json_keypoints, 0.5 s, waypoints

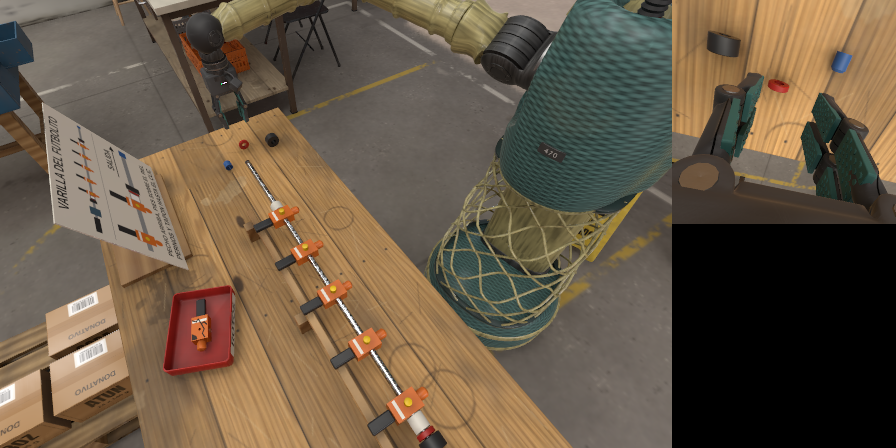R 653 -709 128, 0 1 -100, 98 -19 0, 48. Base. Camera 983 157 734, -38 -48 -79, -75 66 -4
{"arm": {"points": [653.3, -710.2, 248.0, 619.4, -702.7, 128.2, 686.7, -715.5, 127.9]}, "base": [0.0, 0.0, 0.000]}

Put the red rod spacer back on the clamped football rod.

{"arm": {"points": [646.1, -742.9, 192.5, 611.8, -736.1, 72.7, 679.1, -748.9, 72.3]}}
